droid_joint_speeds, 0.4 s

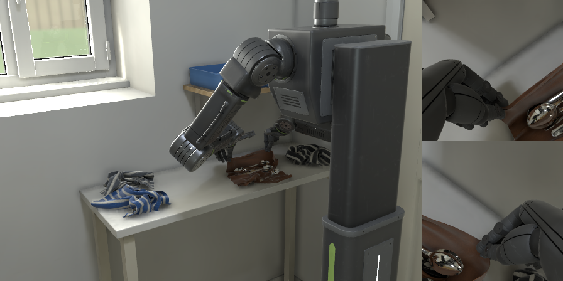R joints 2 19 -25 109 -15 -64 45, 502 -176 872, 22 -4 -97, 96 -19 22, 0, tips 14 38 104, 21 38 104, 6 40 106, -8 36 47, -18 35 43. L joints 29 27 -64 100 -1 -52 69, 505 12 871, 18 -26 -95, -97 14 -22, 0, tips 13 -36 105, 22 -43 106, 5 -43 106, -11 -38 102, -24 -40 92. Torso joints 823. Base. Camera -828 902 1420, 82 -50 -29, -53 -85 -3

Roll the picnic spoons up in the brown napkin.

[-0.27, 0.07, 0.00, 0.08, -0.32, 0.41, 0.17, 1.00, 0.000, 0.000, 0.000, 0.000, 0.000, 0.000, 0.000, 0.000, 0.000, 0.000, 0.000, 0.000, 0.000, 0.000, 0.000, -0.29, 0.02, 0.06, 0.09, -0.59, 0.17, 0.22, 1.00, 0.000, 0.000, 0.000, 0.000, 0.000, 0.000, 0.000, 0.000, 0.000, 0.000, 0.000, 0.000, 0.000, 0.000, 0.000, 0.000, 0.000, 0.000, 0.000]
